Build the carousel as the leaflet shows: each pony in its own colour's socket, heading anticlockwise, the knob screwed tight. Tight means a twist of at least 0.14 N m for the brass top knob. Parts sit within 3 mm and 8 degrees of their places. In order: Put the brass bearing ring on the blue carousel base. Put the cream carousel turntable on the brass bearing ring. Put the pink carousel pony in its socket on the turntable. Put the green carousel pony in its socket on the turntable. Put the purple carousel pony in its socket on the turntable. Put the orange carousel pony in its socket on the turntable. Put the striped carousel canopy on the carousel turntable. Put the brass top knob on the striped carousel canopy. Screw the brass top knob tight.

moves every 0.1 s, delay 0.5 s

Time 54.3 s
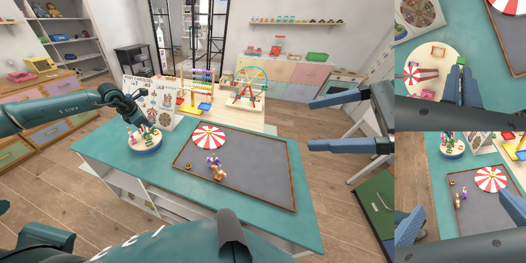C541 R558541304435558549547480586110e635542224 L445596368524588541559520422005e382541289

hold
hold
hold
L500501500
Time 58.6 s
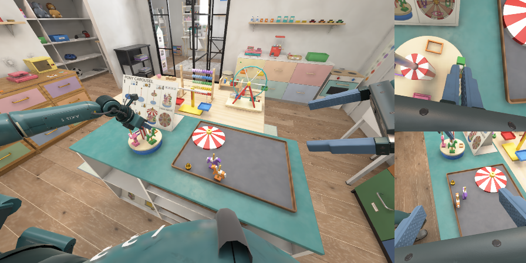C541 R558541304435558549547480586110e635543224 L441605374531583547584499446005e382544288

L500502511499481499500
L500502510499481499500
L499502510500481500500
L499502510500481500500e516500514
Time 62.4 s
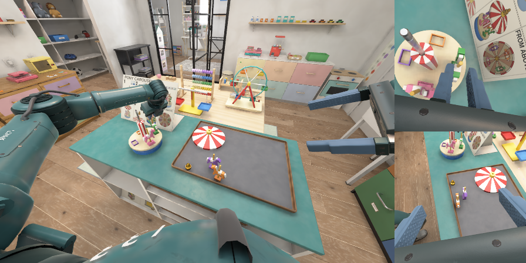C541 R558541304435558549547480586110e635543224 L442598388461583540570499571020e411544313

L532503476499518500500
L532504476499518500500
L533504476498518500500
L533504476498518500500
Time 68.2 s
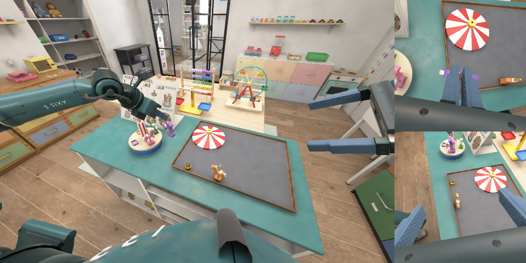C541 R558541304435558549547480586110e635543224 L466576355548577543576489436006e381539288

L449512514
L452519513
L457530512500500500500
L464537510
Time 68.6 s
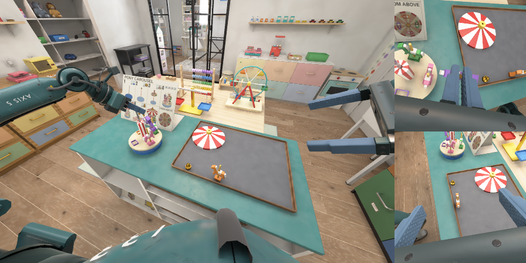C541 R558541304435558549547480586110e635543224 L443574362555573540570485431006e375540276

L476540507
L486538504
L494530502
L497520501e501501503
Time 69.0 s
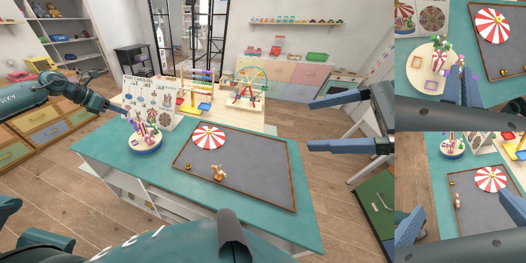C541 R558541304435558549547480586110e635543224 L422580367556573540569484430006e373541273

L499510501e501498502
L500504501
hold
hold
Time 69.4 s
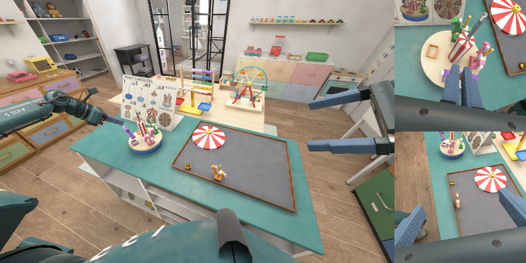C541 R558541304435558549547480586110e635543224 L412596370557572539569484430006e374544274

hold
L501501500
L501504500499502501500
L502506500498503501500
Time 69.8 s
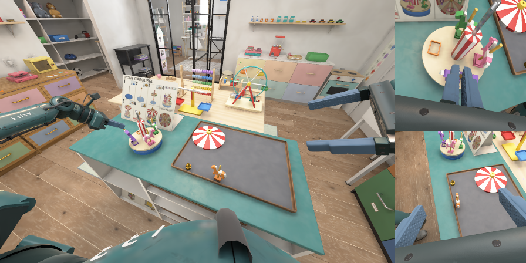C541 R558541304435558549547480586110e635543224 L412601370556573540569484430006e374545275

L501505500
L500504500
L497503500
L495502500
L497501500500500502500
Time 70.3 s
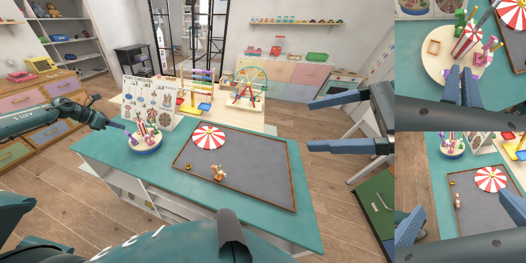C541 R558541304435558549547480586110e635543224 L412602370557573538568484429006e375545276

L501500501500500505500
L504500501499500506500
L505500501499500506500
L505501500499500505500
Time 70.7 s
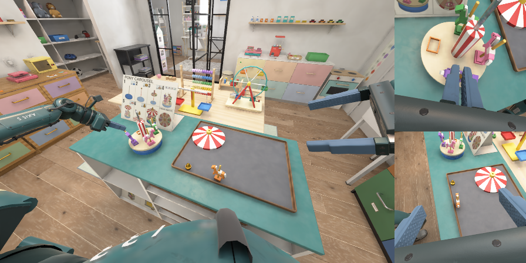C541 R558541304435558549547480586110e635543224 L412604370557574537568484428006e375545277

L504500500499500505500
L505500500499501505500
L505501500499501505500
L505501500500500505500
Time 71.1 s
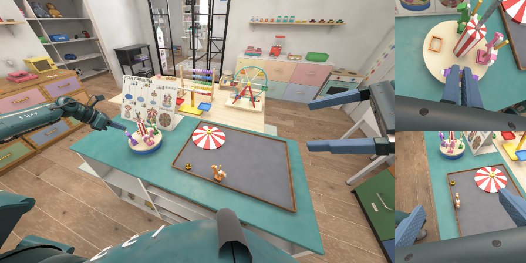C541 R558541304435558549547480586110e635543224 L412604371552577536569488428006e375545278

L505501501500500505500
L504501501499500505500
L505502500499500504500
L505502500499500504500
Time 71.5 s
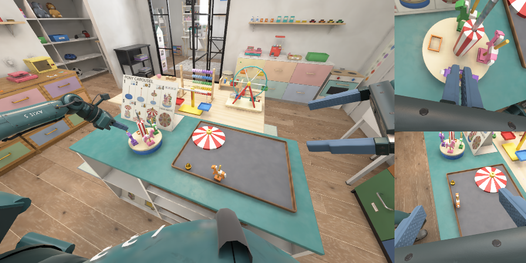C541 R558541304435558549547480586110e635543224 L414604371546582535569492428006e376545279

L505501500500500504500
L503502500500500502500
L501503500
hold
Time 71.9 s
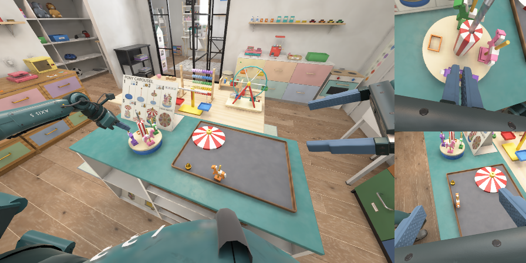C541 R558541304435558549547480586110e635543224 L416604371540585534569497428006e377544280

L500502500
hold
hold
hold
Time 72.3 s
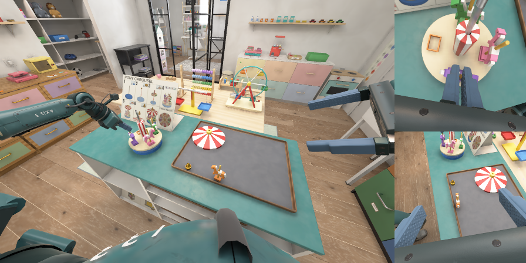C541 R558541304435558549547480586110e635543224 L418605371536587534569500428005e377544281

L500501500500500500515
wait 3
L500500500
hold
hold
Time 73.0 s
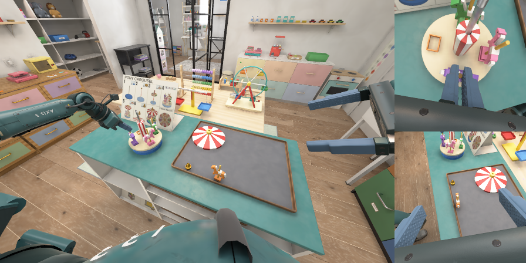C541 R558541304435558549547480586110e635543224 L418605371536587534569500428012e377544281

L497493497
L494484494
L493474490
L497469487500502499500
L509472488500504499500
L525479490501505499500
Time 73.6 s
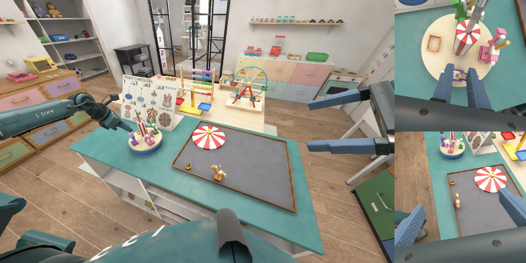C541 R558541304435558549547480586110e635543224 L418605371536587534569499428020e377544281

L542488493502509498500
L552495495502512497500
L557502496502513497500e510500521
L558504496502514497530e512500521
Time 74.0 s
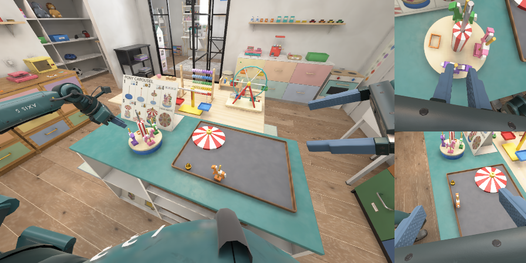C541 R558541304435558549547480586110e635543224 L416594366537587534568499427020e375542277

L557505493502514497500e513502521
L556506489502514496500e514503521
L555506484502514496500
L553505480502513496500
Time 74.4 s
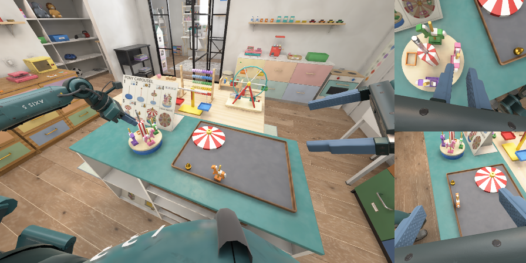C541 R558541304435558549547480586110e635543224 L435590364544584530557499418020e376542279

L552505475501513496500
L551505472501514496500
L548506469501514496500
L547506467501514496500
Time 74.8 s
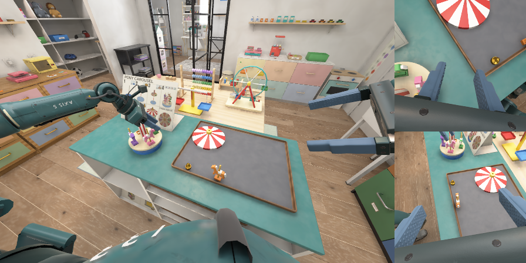C541 R558541304435558549547480586110e635543224 L456592361553582523541500409044e382542288

L546507467501514496500
L547509468500514496500e521507518
L546513469500513496500e525508519
L544517471500512496500
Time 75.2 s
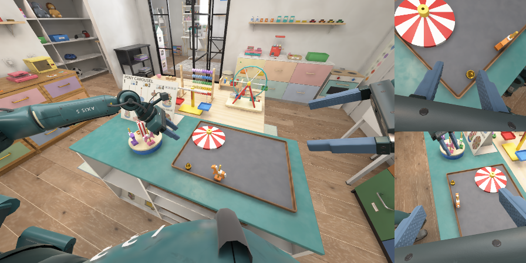C541 R558541304435558549547480586110e635543224 L482594349562577512519500402050e387544296

L539520477500509497500
L533521484500506498500
L523518491
L513514495500501500500
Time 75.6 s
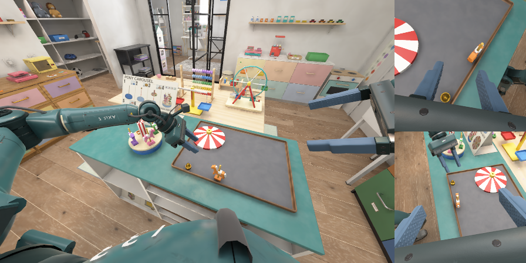C541 R558541304435558549547480586110e635543224 L502598335568574499498500400050e395548303

L506508499
hold
hold
L500500500
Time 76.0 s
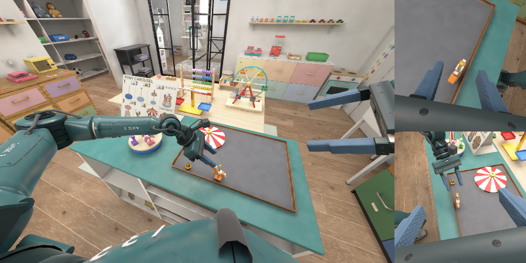C541 R558541304435558549547480586110e635543224 L518606325570571490486500401050e407554310

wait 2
L504505499
L507509497500500500474
L508511497
L507510499
L505507499
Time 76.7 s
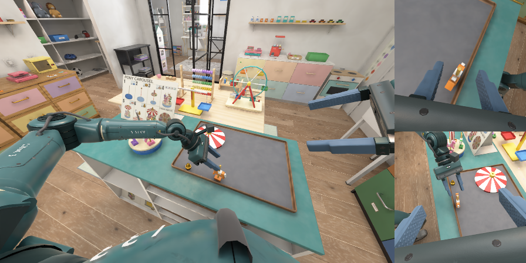C541 R558541304435558549547480586110e635543224 L520609325570571490486500401050e411556311

L503504499
hold
hold
L500499501500500500476
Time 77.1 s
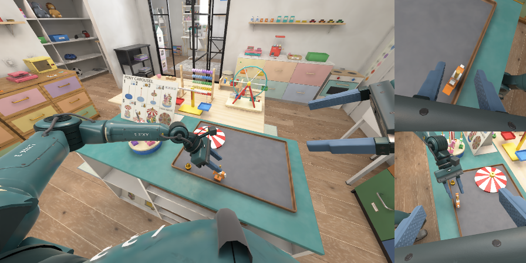C541 R558541304435558549547480586110e635543224 L523612324570571490486500401041e413558312

hold
L500500500
hold
hold
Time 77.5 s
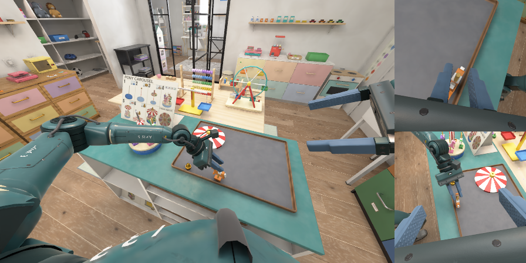C541 R558541304435558549547480586110e635543224 L524614324570571490486500401024e414559312

hold
hold
hold
L500493500
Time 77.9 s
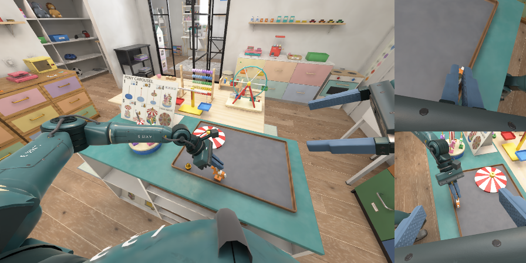C541 R558541304435558549547480586110e635543224 L524614324570571490486500401007e414559312

L500483501
L497471505500499500500
L493464509e493480501
L487462519499496499500
L481463529498493499500
L476468535498491499500
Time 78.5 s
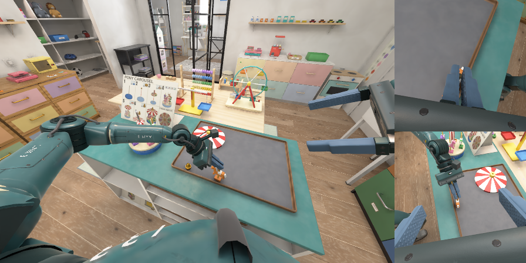C541 R558541304435558549547480586110e635543224 L524613324570571490486500401005e414559312

L474472539498489499500
L473476541497487499500
L472478542497486499500
L472480542498487499500
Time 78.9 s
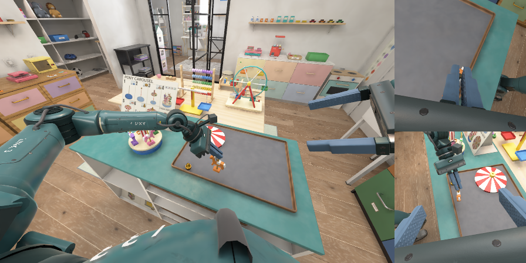C541 R558541304435558548547480586110e635543224 L522601327570571491487500401005e411551312

L472481542498487499500
L471482542498486499500
L469483542498486498500
L467485541498487498500e496491498
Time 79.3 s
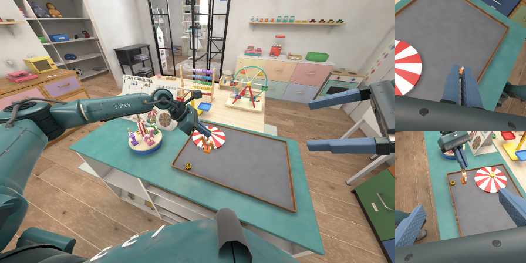C541 R558541304435558549547480586110e635543224 L510587345572570501505496400005e404546309

L465486539498487498500e497493498
L462487537498486498500e496495498
L459490534498486498500
L456492531498486498500
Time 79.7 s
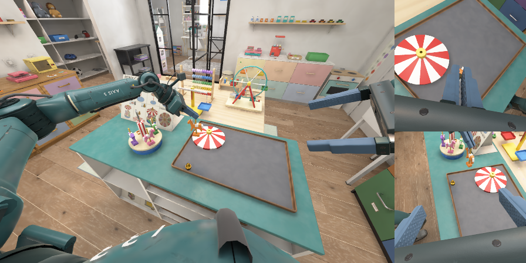C541 R558541304435558549547480586110e635543224 L498578363571569513525492404005e401544308

L454493527498487498500
L452496522498487498500
L449500517499486498500
L448504511499486498500
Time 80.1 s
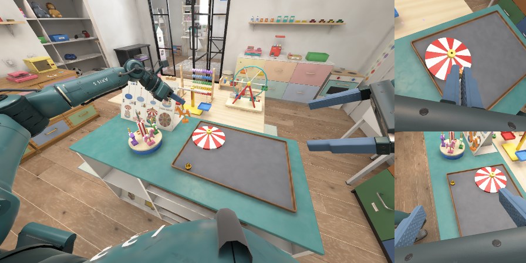C541 R558541304435558549547480586110e635543224 L482572380569567525544488411005e400541307

L447506506499486498500
L447510502499487498500
L448513500499487497500
L450519499499486497500
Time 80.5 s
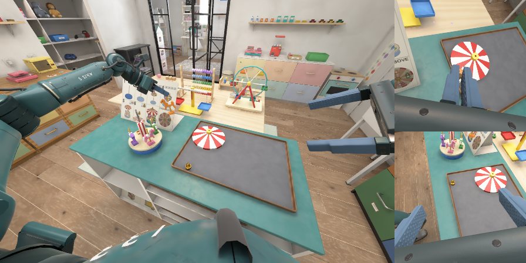C541 R558541304435558549547480586110e635543224 L463569392565566536560484422005e396541304

L453525499499487498500
L459532499499489498500
L466537500499490498500e493507489
L476539500500493499500e496506493
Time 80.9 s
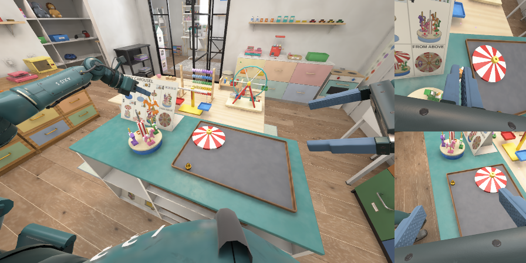C541 R558541304435558549547480586110e635543224 L440572395559565548574481436005e388542296

L486535500500496500500e500509499
L493527500500498500500
L498518500
L499510500500499500500
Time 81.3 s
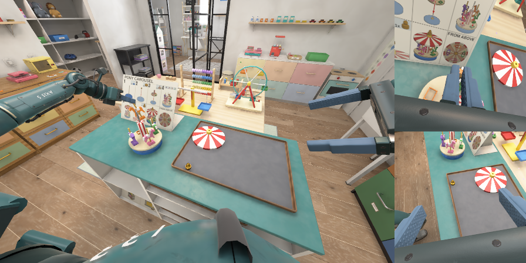C541 R558541304435558549547480586110e635543224 L420582395551564558584477451005e382545289

L500505500
hold
L501501500
hold
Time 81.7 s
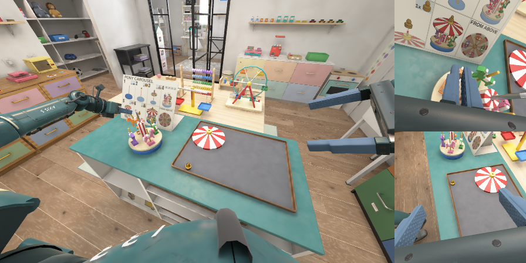C541 R558541304435558549547480586110e635543224 L412597394548563561587475458005e381549287

hold
hold
L500501500
L499503501499500500500
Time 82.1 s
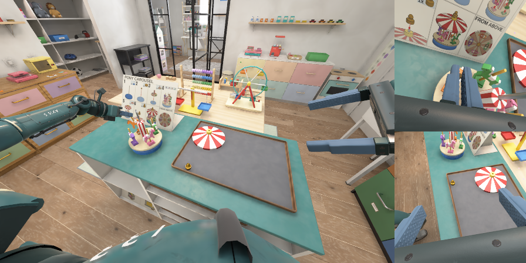C541 R558541304435558549547480586110e635543224 L412600394547563561588475458005e382550287

L499505501
L499505500499500500500
L498504500
L496502500
L496501500500500501500
L499500500501500503500
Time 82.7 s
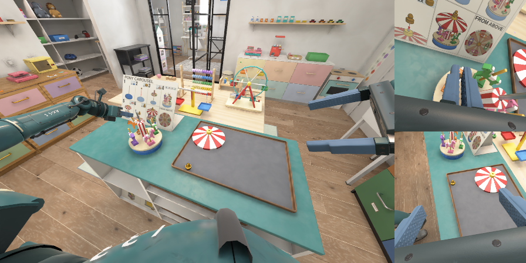C541 R558541304435558549547480586110e635543224 L412601395547564561587475458005e382551288

L502500500501500505500
L504500499501500506500
L504500499501500506500
L504500499501500506500
